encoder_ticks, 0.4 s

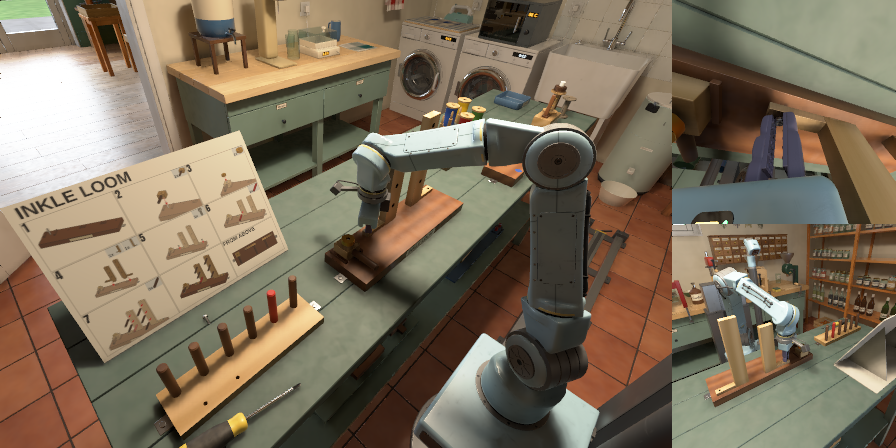R joints 29 20 45 99 -41 82 145, 513 34 53, -2 -4 -100, 54 -84 3, 9. Torso joints 274. Camera 139 576 601, 51 -57 -65, -72 -70 5
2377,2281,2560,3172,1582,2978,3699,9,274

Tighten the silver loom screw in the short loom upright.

2371,2276,2551,3176,1587,2967,3721,24,274
